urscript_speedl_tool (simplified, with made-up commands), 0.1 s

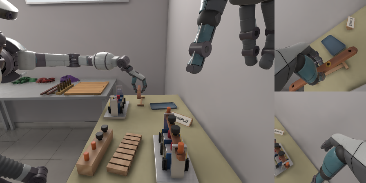R 153 31 247, 0 100 0, 93 0 37, 119, tips 21 -14 152, 30 130 154, 6 130 155. L 8 367 1094, 0 100 0, -100 0 3, 20, tips 22 -38 153, 33 -78 154, 9 -78 154. Base. Camera 461, -1 32 95, 100 2 0

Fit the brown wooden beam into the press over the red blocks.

right: speedl(in_tool([0.000, 0.000, 0.000, 0.00, 0.00, 0.00]), a=5)
right: rq_move(0)
right: set_thumb([0.000, 0.000, 0.000])
right: set_index([0.000, 0.000, 0.000])
right: set_middle([0.000, 0.000, 0.000])
left: speedl(in_tool([0.067, 0.088, -0.183, 0.07, -0.05, 0.00]), a=5)
left: rq_move(244)
left: set_thumb([0.000, 0.000, 0.000])
left: set_index([0.000, 0.000, 0.000])
left: set_middle([0.000, 0.000, 0.000])
set_base([0.000, 0.000, 0.00])
